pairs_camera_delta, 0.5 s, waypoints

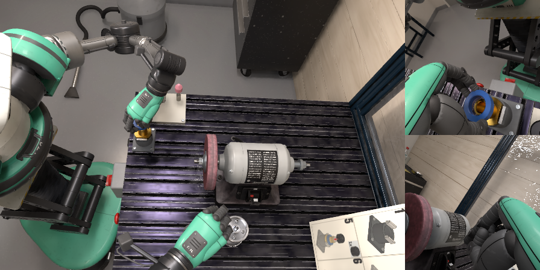R 28 172 663, 37 -14 92, 58 -73 -35, 0, tips 21 44 80, 17 48 125, 6 44 75, -10 40 66, -22 39 60. L -183 -42 876, -9 45 89, 70 -61 37, 43, tips 15 -18 124, 24 -76 125, 6 -75 125, -10 -42 56, -22 -41 51. Base. Camera 893, 8 -46 -88

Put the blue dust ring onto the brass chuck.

R: position x=+0 y=-1 z=+0 rotation rx=+0.1 ry=-0.2 rz=+0.5 thumb thumb_x=+0 thumb_y=+0 thumb_z=+0 index index_x=+0 index_y=+0 index_z=+0 middle middle_x=+0 middle_y=+0 middle_z=+0 ring ring_x=+0 ring_y=+0 ring_z=+0 little little_x=+0 little_y=+0 little_z=+0 | L: position x=+0 y=+4 z=-1 rotation rx=-0.4 ry=-0.3 rz=-0.6 grip=-15 thumb thumb_x=+1 thumb_y=-17 thumb_z=-3 index index_x=-1 index_y=+9 index_z=-1 middle middle_x=+0 middle_y=+9 middle_z=-2 ring ring_x=+0 ring_y=+0 ring_z=+0 little little_x=+1 little_y=+1 little_z=+1 | base forward=+0 left=+0 turn_left=+0.0
